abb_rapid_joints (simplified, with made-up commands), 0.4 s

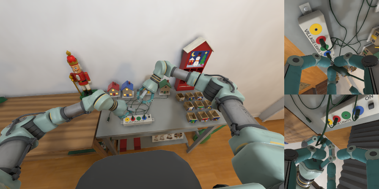R joints 81 28 -83 74 -87 96 -15, 515 -44 192, -34 58 -74, -88 -48 2, 24, tips 0 -20 133, 17 10 133, -18 10 133. L joints 63 35 -73 115 -142 78 67, 495 26 124, 29 -49 -83, 95 26 17, 10, tips 0 14 132, 10 -5 132, -12 -7 132. Torso joints 420. Base. Camera 109 -9 640, 72 -8 -69, -11 -99 0
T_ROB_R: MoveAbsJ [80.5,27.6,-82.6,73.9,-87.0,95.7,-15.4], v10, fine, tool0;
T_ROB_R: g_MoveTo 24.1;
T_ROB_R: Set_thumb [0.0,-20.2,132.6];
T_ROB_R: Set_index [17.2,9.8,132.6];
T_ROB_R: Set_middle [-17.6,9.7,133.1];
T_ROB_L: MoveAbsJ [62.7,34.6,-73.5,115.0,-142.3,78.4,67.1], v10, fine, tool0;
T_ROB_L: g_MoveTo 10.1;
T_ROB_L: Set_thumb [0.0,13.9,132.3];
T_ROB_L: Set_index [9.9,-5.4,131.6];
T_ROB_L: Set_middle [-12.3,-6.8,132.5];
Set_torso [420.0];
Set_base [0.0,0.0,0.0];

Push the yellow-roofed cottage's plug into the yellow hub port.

T_ROB_R: g_MoveTo 24.2;
T_ROB_R: Set_thumb [0.0,-19.4,132.7];
T_ROB_R: Set_index [16.6,9.6,132.5];
T_ROB_R: Set_middle [-17.9,9.8,133.1];
T_ROB_L: MoveAbsJ [60.2,33.9,-73.8,116.6,-145.3,69.9,60.4], v80, fine, tool0;
T_ROB_L: g_MoveTo 0.0;
T_ROB_L: Set_thumb [0.0,10.8,130.3];
T_ROB_L: Set_index [9.8,-5.7,131.8];
T_ROB_L: Set_middle [-9.1,-2.1,129.5];
Set_base [0.1,0.1,0.0];
